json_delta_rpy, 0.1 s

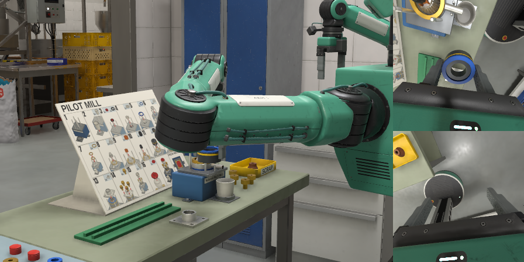R 417 -283 304, 0 0 -100, 0 -100 0, 110. L 385 341 145, 0 -1 -100, -97 -25 0, 59. Camera -549 1366 440, 68 -71 -17, -72 -69 0

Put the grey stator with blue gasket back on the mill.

{"left": {"position": {"x": 12.6, "y": -10.5, "z": 13.3}, "rotation": {"roll": 0.1, "pitch": -0.2, "yaw": -0.9}, "grip": 0.45}}
